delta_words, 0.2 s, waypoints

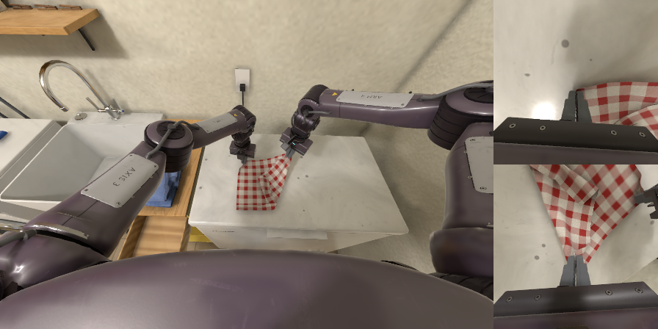R 183 572 431, -5 100 7, -77 -9 63, 2. L -14 668 466, 3 100 4, 97 -2 -23, 2. Base. Head 0 56. Camera 1542, 0 83 55, 100 0 0

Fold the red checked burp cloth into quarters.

R right 1 up 10 near 2 ccw 9 open 1 L left 5 up 22 near 5 cw 1 close 2 B500500500 E498500
